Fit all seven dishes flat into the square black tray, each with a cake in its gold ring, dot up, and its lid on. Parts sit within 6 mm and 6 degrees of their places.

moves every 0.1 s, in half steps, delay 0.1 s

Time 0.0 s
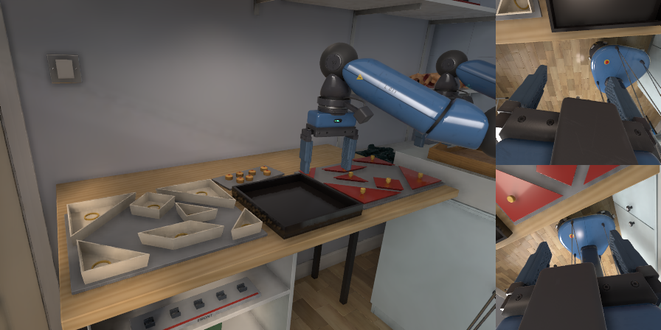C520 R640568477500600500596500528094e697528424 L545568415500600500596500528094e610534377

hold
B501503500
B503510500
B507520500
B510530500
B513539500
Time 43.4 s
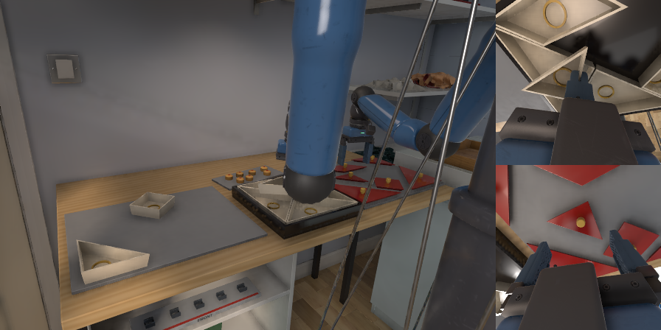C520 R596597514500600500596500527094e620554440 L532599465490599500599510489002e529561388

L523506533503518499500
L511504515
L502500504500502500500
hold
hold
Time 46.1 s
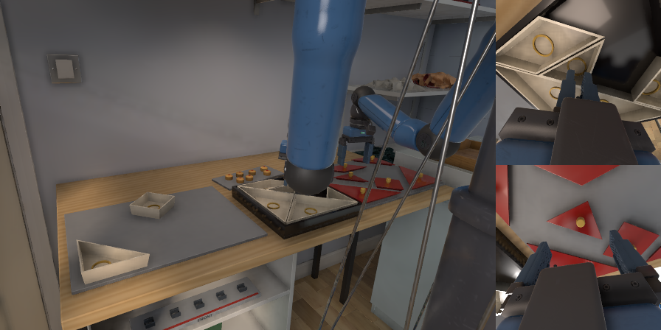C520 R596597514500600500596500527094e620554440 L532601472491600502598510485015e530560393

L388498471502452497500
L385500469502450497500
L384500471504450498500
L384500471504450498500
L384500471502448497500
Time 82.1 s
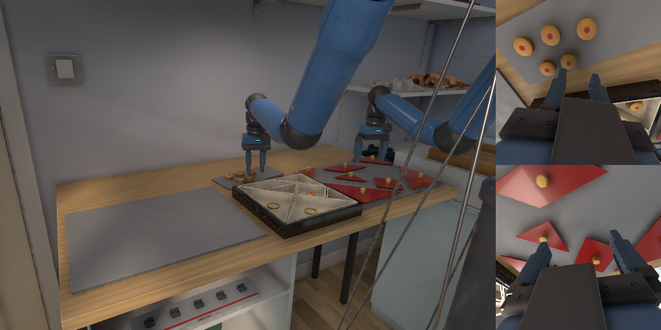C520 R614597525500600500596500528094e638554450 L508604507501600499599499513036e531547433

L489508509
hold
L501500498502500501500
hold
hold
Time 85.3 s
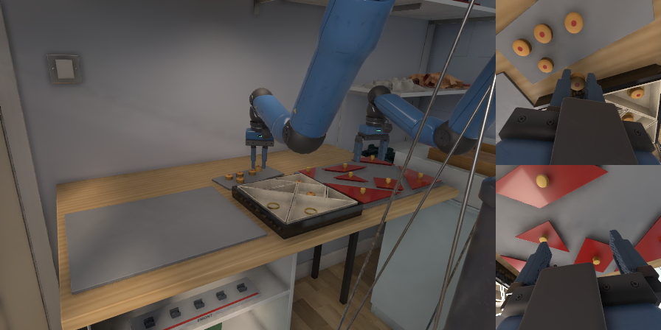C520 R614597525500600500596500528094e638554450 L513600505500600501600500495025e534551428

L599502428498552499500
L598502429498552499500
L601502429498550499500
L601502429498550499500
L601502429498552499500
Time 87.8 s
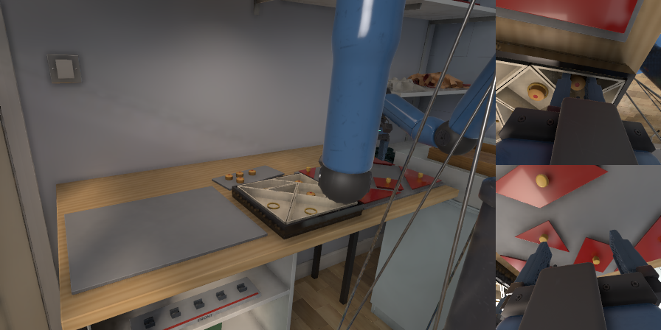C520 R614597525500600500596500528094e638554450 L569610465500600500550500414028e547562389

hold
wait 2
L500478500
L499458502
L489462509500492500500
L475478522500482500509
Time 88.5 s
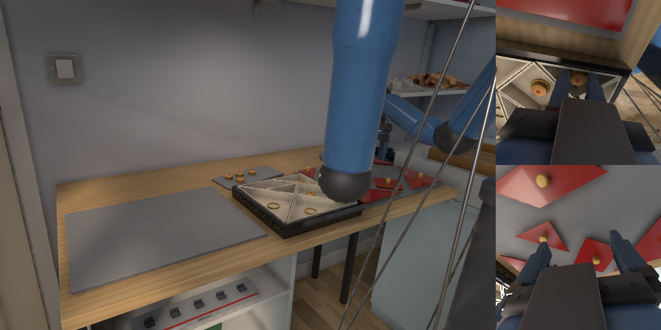C520 R614597525500600500596500528094e638554450 L569605465500600500550500414028e547562390

L455488544500468500500
L433494565500454500500
L416498578500442500500
L408498587500436500500
L406498590500434500500
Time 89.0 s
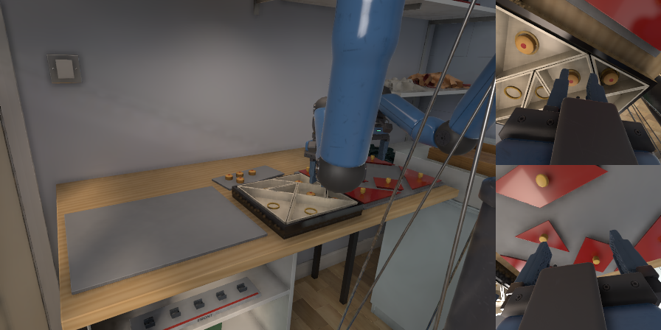C520 R614597525500600500596500528094e638554450 L555602478501600500577499437037e547561401

L405500587501432503500
L405500587501432503500
L405498587502434501500
L406500590502434501500
L407506589502434501500
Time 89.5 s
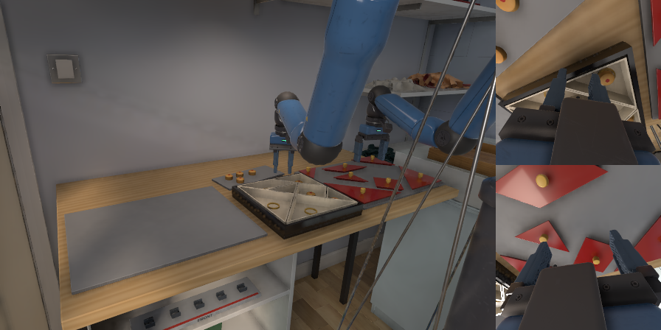C520 R614597525500600500596500528094e638554450 L531602500501600499599499489037e540553425

L414514582502440501500
L425520570502448501500
L446520550502462501500
L467516533502476501500
L486508517502488501500
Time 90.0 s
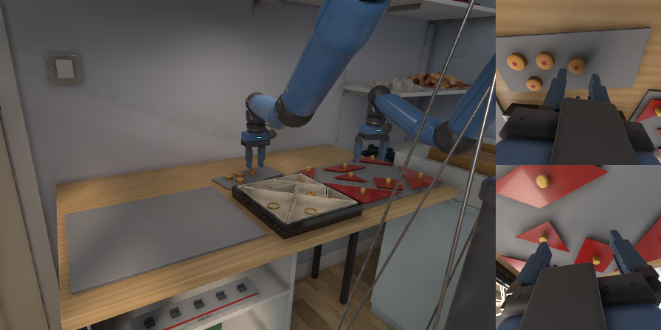C520 R614597525500600500596500528094e638554450 L507606523501600499589500545037e529536447

L497502505
hold
hold
L500506500499498502500
L500514500
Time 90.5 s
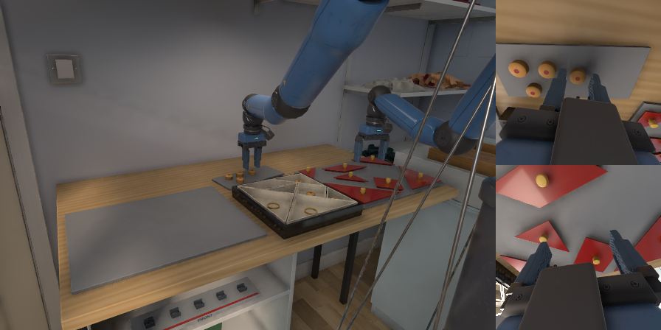C520 R614597525500600500596500528094e638554450 L505607525500600500587500550037e527533450

L500516500
L500514500502500501491
L500508500
hold
L500500500
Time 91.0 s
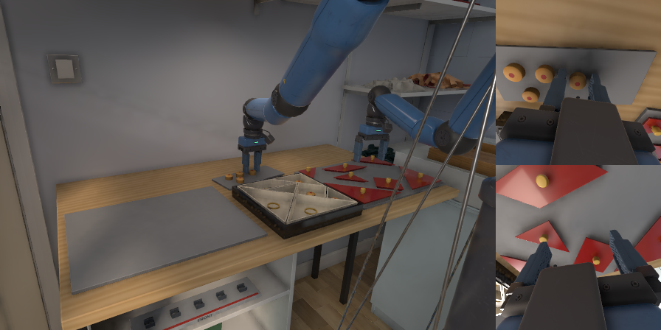C520 R614597525500600500596500528094e638554450 L505611525499600500586501550037e527532451

hold
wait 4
L501500498500500500497
hold
hold
hold
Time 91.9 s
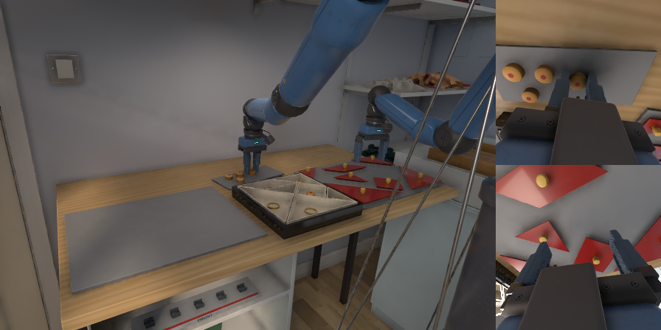C520 R614597525500600500596500528094e638554450 L505611525499600500586501550028e527532451

hold
hold
hold
L500478500
L501458498
L506454487
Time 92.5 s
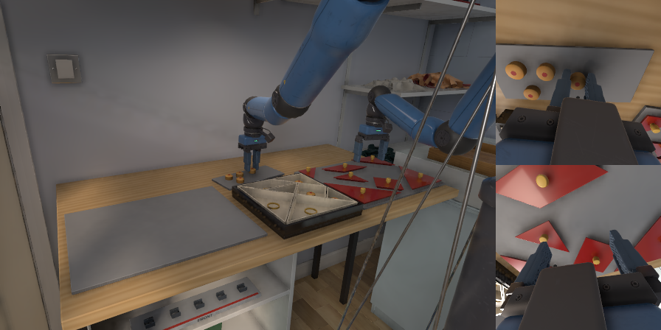C520 R614597525500600500596500528094e638554450 L505609525499600500586501550025e527533450

L515458471
L529470445
L542482419
L550492401
L557498391
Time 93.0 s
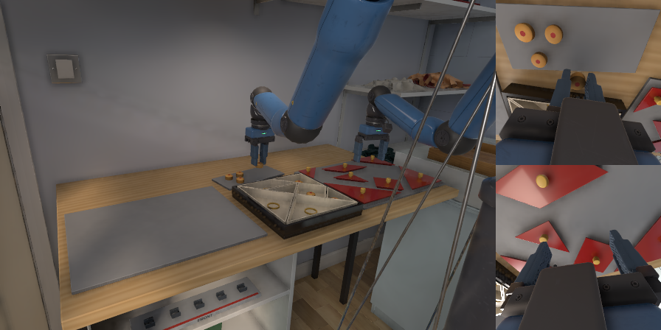C520 R614597525500600500596500528094e638554450 L511600514499600501586500550025e532546436

L560504386
L558506389
L554508398
L548510409
L534510434
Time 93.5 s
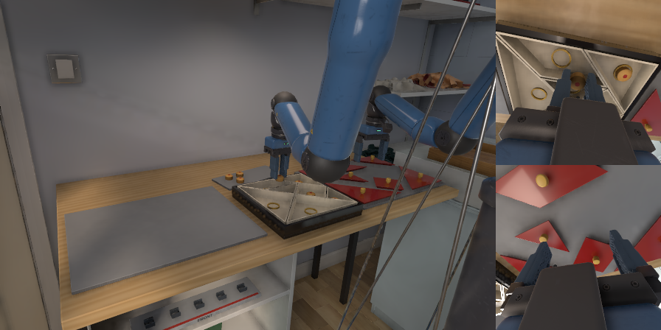C520 R614597525500600500596500528094e638554450 L527600482499600501586500550025e542559408

L520510460
L510506482
hold
hold
hold
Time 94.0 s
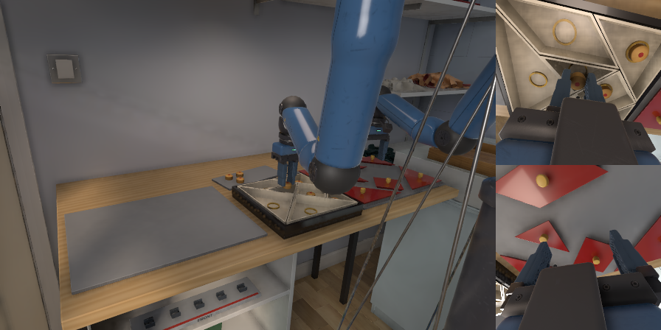C520 R614597525500600500596500528094e638554450 L531602474499600500586501550025e544561397

hold
L500508500499502497500
L500518500
L500526500
L500528500
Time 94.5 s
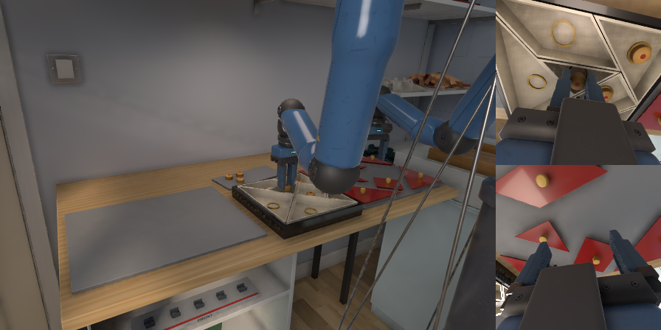C520 R614597525500600500596500528094e638554450 L531604475500600500587500550025e544561397

L500522500
L500516500
L501510498
L501504498500500500503
L500500500
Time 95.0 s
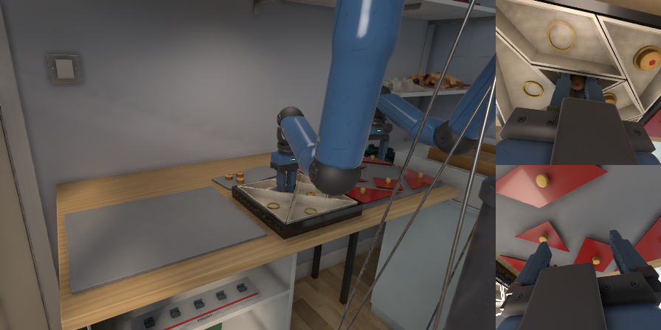C520 R614597525500600500596500528094e638554450 L531609474500600500587500550025e544561396

hold
hold
L500500500
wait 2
L500478500
L499458502
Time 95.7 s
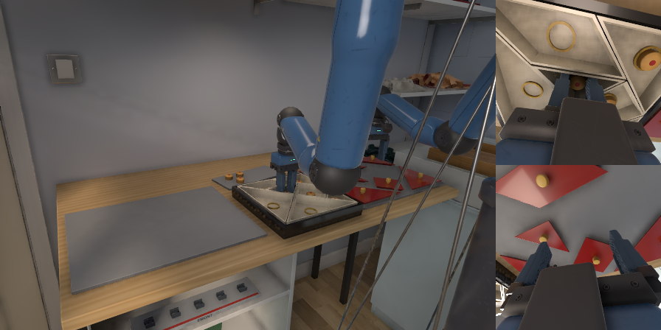C520 R614597525500600500596500528094e638554450 L531609474501600500587500550028e544561396

L490462510
L480478522500500500509
L461490546
L442494567
L427496583
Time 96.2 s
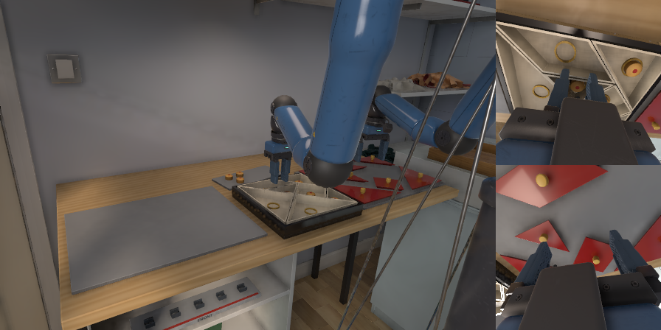C520 R614597525500600500596500528094e638554450 L525602482501600500587499550036e542560404

L422500592
L419502595
L420504593
L426512585
L436520575
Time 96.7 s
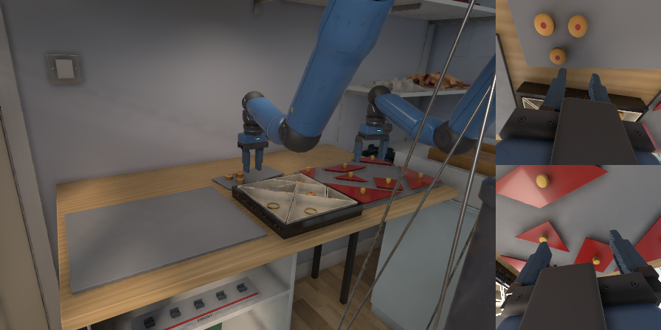C520 R614597525500600500596500528094e638554450 L503603507501600499587499550037e531549430

L452520555
L473516532
L488510514
hold
hold
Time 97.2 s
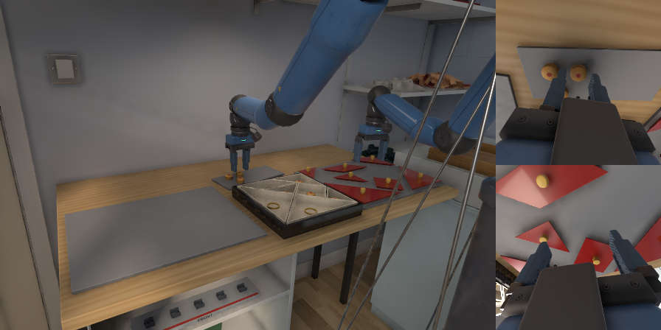C520 R614597525500600500596500528094e638554450 L494607518501600500587500550037e523537444

hold
L502506501501498503500
L502514501
L500516500
L498514499500500500490
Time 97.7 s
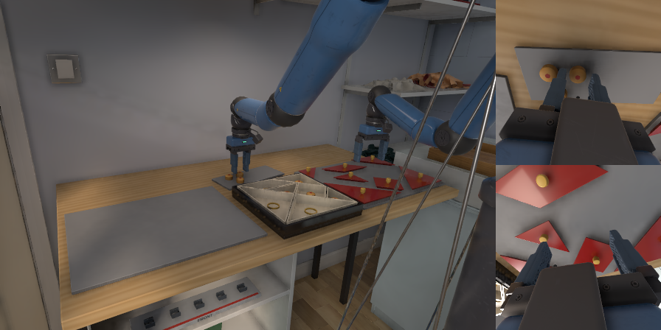C520 R614597525500600500596500528094e638554450 L495609518499600500586501550037e523537444

L500508500
L500504500
hold
hold
hold
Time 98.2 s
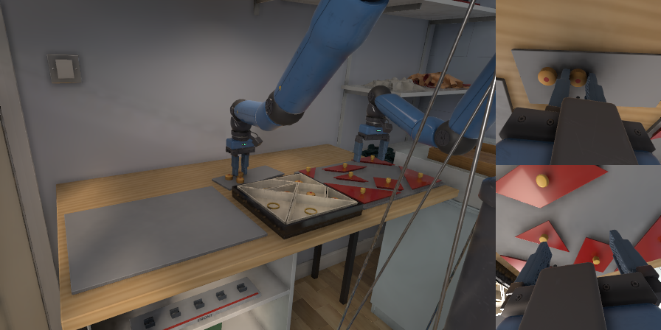C520 R614597525500600500596500528094e638554450 L494611518499600500586500550027e523536445

hold
hold
hold
L501500498500500500497
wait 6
L500478500
L500474500
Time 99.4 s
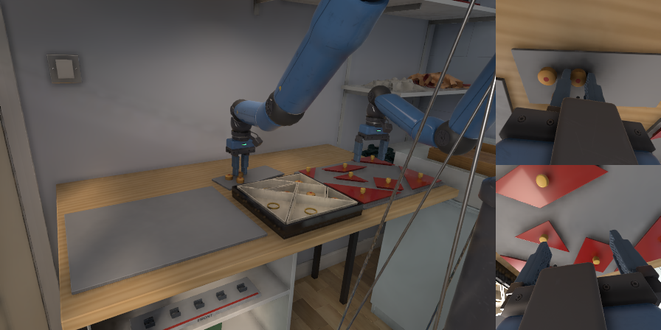C520 R614597525500600500596500528094e638554450 L495611518499600500586500550025e523537445

hold
hold
hold
L506472487500504500500
L517448473500508500500
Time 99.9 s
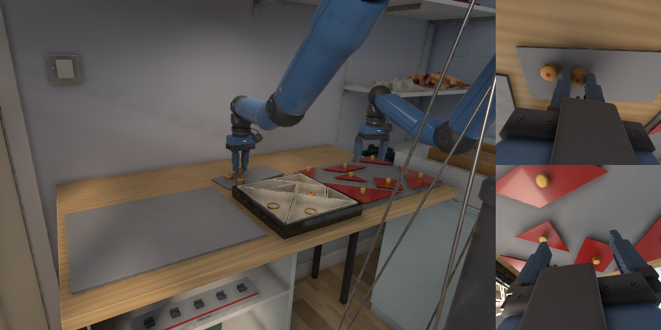C520 R614597525500600500596500528094e638554450 L495608518499600500586500550025e523537444

L534456448500516500500
L550478425500524500500
L561494406498530499500
L565500399498532499500
L563506405498530499500
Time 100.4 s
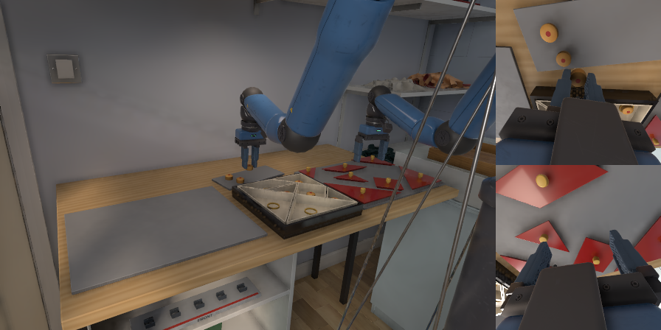C520 R614597525500600500596500528094e638554450 L503599505499600501593500537025e531551427

L557512415498526499500
L541512438498520499500
L526508462498512499500
L511504484498506499500
L503502495
